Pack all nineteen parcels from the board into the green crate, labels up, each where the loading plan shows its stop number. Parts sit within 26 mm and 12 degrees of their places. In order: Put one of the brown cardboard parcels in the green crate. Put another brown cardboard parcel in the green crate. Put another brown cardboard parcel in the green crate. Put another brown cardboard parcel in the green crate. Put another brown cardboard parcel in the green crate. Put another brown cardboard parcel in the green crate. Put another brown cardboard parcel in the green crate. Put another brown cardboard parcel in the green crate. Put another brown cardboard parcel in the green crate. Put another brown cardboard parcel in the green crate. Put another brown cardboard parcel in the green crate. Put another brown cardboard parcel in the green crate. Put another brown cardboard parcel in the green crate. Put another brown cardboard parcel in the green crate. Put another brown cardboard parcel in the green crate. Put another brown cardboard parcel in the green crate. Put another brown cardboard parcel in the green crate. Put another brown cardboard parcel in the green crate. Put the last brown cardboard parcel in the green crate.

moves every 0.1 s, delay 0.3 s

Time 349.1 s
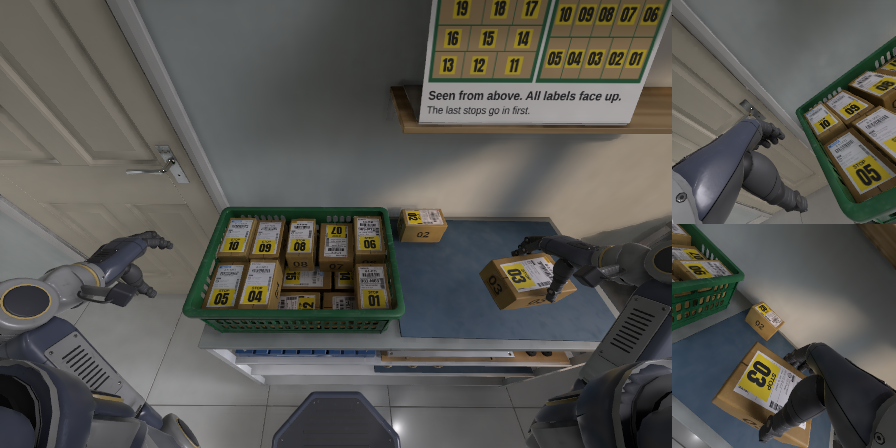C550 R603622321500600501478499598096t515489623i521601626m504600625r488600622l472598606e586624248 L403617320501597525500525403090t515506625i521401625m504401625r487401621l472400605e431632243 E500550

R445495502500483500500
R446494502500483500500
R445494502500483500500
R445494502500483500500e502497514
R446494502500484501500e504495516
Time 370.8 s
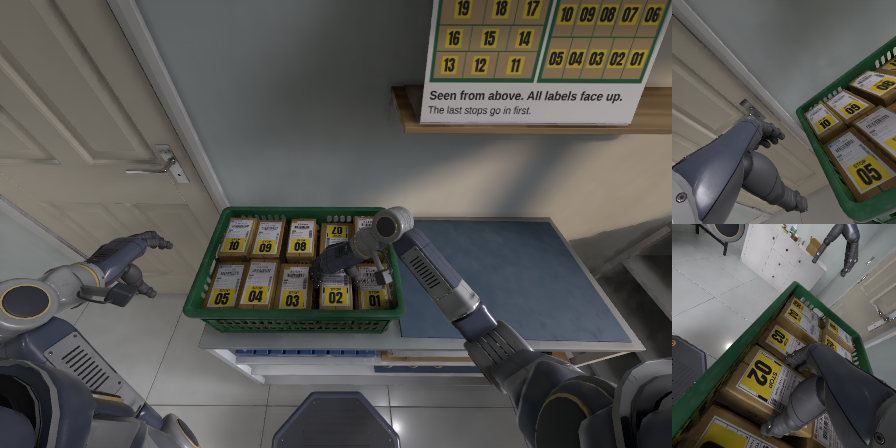C550 R499644327499600496400499499092t515493624i521601626m504600625r488600622l473602604e573621280 L403617320501597525500525403090t515506625i521401625m504401625r487401621l472400605e431631243 E500550

R538484496502517502500
R539489496502518502500
R539492496502518501500
R539493496502518501500
R539493496503518501500
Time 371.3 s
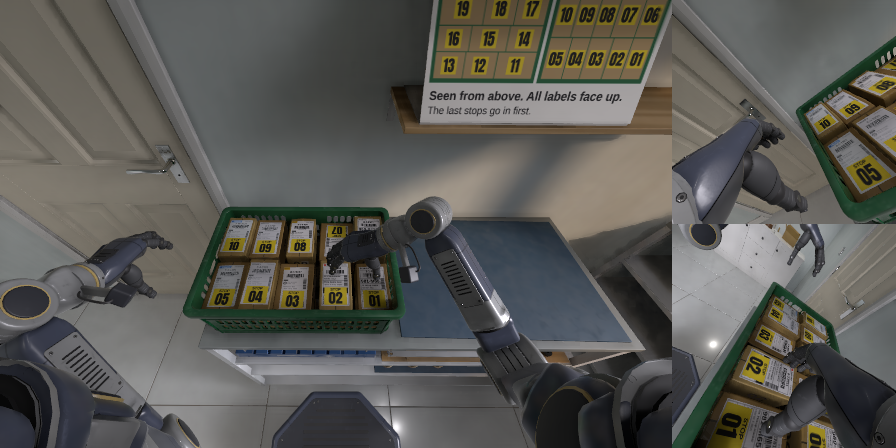C550 R514631326496600500403496523091t515494624i521600626m504600625r488600622l473600604e577624268 L403617320501597525500525403090t515506625i521401625m504401625r487401621l472400605e431632243 E500550

R539493496503518501500
R538492497502518501500
R538492496502518501500
R538493496502518502500e492504484
R539493496502518502500
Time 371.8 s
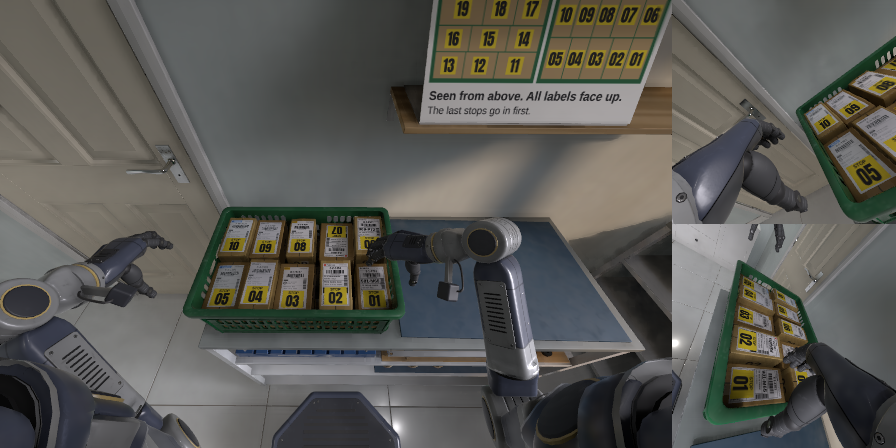C550 R535627325494600507417491555091t515494624i521600626m504600625r488600622l473600604e572630253 L403617320501597525500525403090t515506625i521401625m504401625r487401621l472400605e431632243 E500550

R539492496503517501500
R538492496503518501500
R538493496502518501500
R538493496502518501500
R539492496502518501500
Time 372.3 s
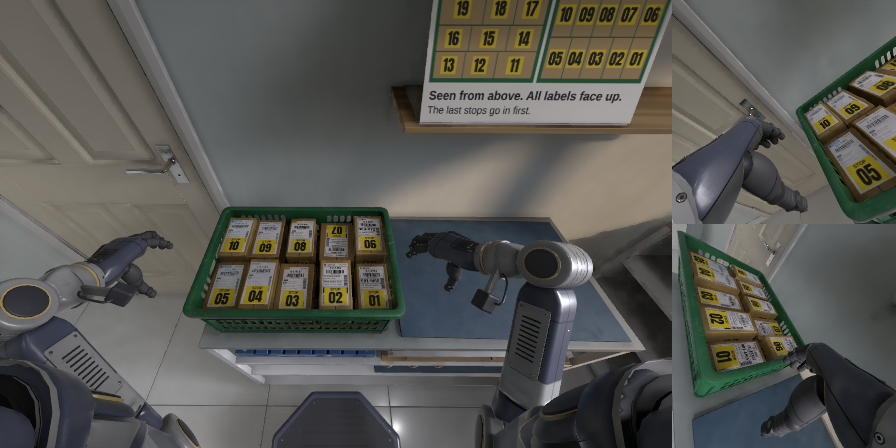C550 R556623323494599514440485579091t515494624i521600626m504600625r488600622l473600604e566632246 L403617320501597525500525403090t515506625i521401625m504401625r487401621l472400605e431631243 E500550

R538492496503518502500
R538492496503518502500
R538493496503518501500
R538493497502518501500
R534493497502516501500
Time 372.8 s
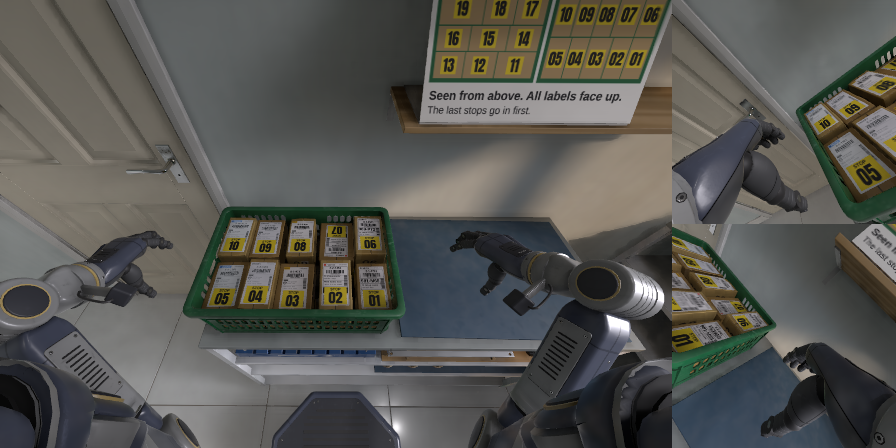C550 R577619322496598520471479593091t515494624i521600626m504600625r488600622l473600604e565632245 L403617320501597525500525403090t515506625i521401625m504401625r487401621l472400605e431631243 E500550

R527494497502513501500
R516497498501508501500
hold
R500499499
hold
